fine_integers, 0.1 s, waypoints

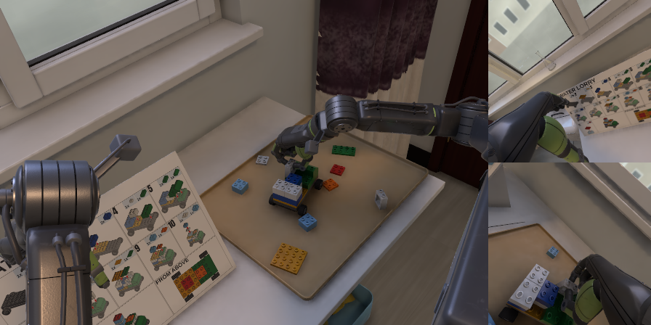R 505 -308 81, 7 2 -100, 100 0 7, 3, tips 17 33 106, 18 58 107, 7 45 63, -10 43 56, -22 42 51. L 533 248 366, 0 0 -100, -100 0 0, 96, tips 15 12 123, 21 -106 124, 4 -106 125, -13 -107 122, -28 -104 102. Base. Camera 116 385 835, 45 -59 -67, -84 -53 -9
50484,-30835,8138,21904,22023,910,309,1711,3317,10647,1835,5785,10737,654,4467,6261,-978,4273,5583,-2186,4192,5060,53250,24837,36576,22208,-22192,-21,9600,1509,1200,12309,2108,-10564,12424,400,-10618,12530,-1252,-10691,12154,-2812,-10436,10222,0,0,0

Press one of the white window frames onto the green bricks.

50471,-30876,7898,21786,22121,924,64,1814,4223,10235,2035,4740,10142,656,4419,6285,-991,4213,5612,-2110,4112,5123,53250,24868,36569,22212,-22198,-8,9600,1509,1200,12309,2108,-10564,12424,400,-10618,12530,-1252,-10691,12153,-2812,-10436,10222,42,-85,3
